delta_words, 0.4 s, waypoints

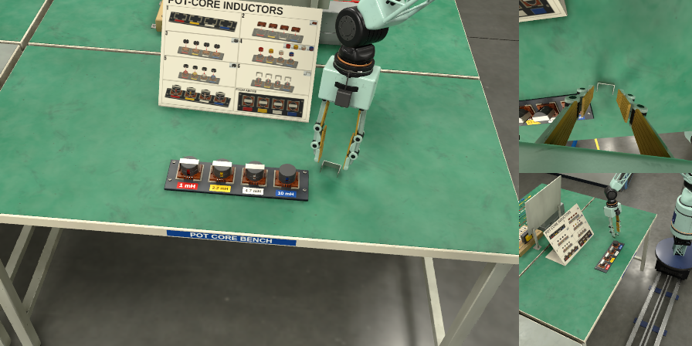R 229 1007 1016, -6 98 -17, 94 0 -34, 61. Base. Camera 1065, 3 73 68, 100 -5 0

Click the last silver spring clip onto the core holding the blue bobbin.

R right 6 up 12 away 14 tipnear 23 tipleft 9 B500500500
